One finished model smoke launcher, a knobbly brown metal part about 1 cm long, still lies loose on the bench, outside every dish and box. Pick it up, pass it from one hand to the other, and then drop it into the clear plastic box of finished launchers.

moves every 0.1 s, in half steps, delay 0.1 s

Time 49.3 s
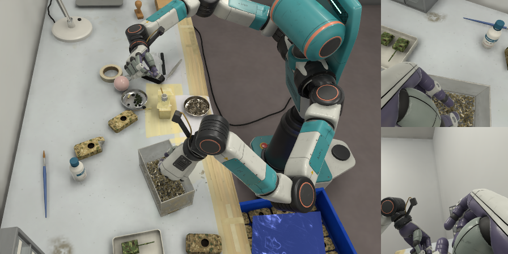C552 R489668423554532422452436440001t518533604i518563605m507536587r491531578l482533570e533665528 L500695367482579558554459573000t519463622i521441622m506471583r492475578l481472575e588696344

L502522498
L502512500
hold
hold
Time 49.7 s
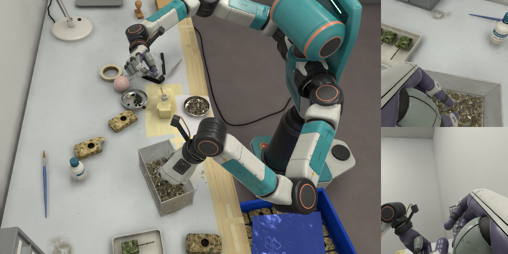C552 R489668423554532422452436440001t518533604i518563605m507536587r491531578l482533570e533665528 L500699367482581556553460575000t519463622i521441622m506471583r492475578l481472575e589698344

Lt502502500i500499500
hold
Lt503502500
Lt501502500i500499500
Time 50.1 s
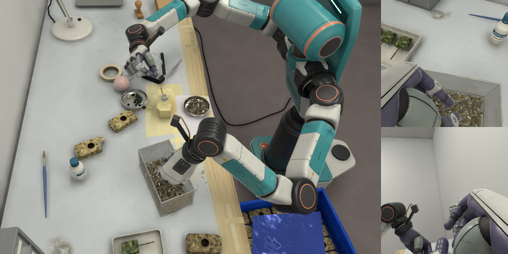C552 R489668423554532422452436440001t518533604i518563605m507536587r491531578l482533570e533665528 L500699367482581556553460575000t521465622i521440622m506471583r492475578l481472575e589698344

Lt499502500
Lt498502500
Lt498502500i500499500
Lt499502500
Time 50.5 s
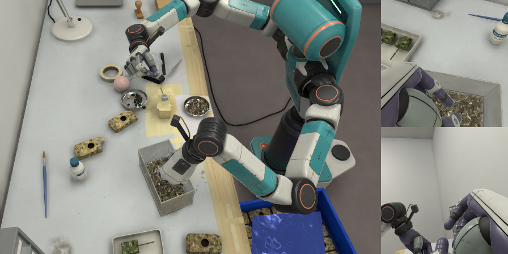C552 R489668423554532422452436440001t518533604i518563605m507536587r491531578l482533570e533665528 L500699367482581556553460575000t520467622i522440622m506471583r492475578l481472575e589698344

Lt499502500
Lt500502500i500499500
Lt500502500
Lt500502500
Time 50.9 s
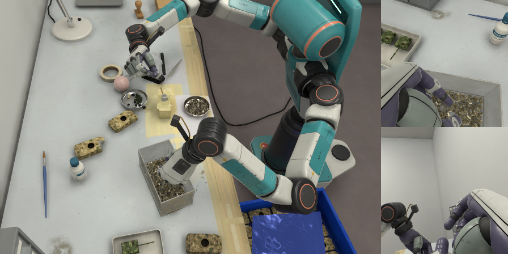C552 R489668423554532422452436440001t518533604i518563605m507536587r491531578l482533570e533665528 L500699367482581556553460575000t520470623i522439622m506471583r492475578l481472575e589698344

Lt500502500i500499500
Lt500502500
Lt500502500i500499500
Lt499502500i500498500
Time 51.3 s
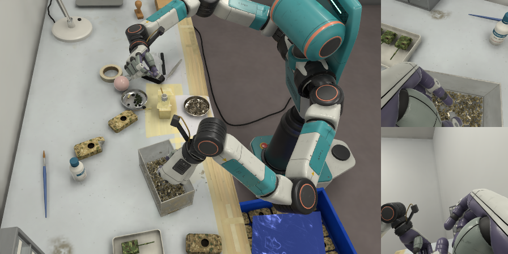C552 R489668423554532422452436440001t518533604i518563605m507536587r491531578l482533570e533665528 L500699367482581556553460575003t520472623i522438622m506471583r492475578l481472575e589698344

Lt499502500
L500484498t500502500i500498500
L502466498t500502500i500498500
L502448496t500502500i500498500
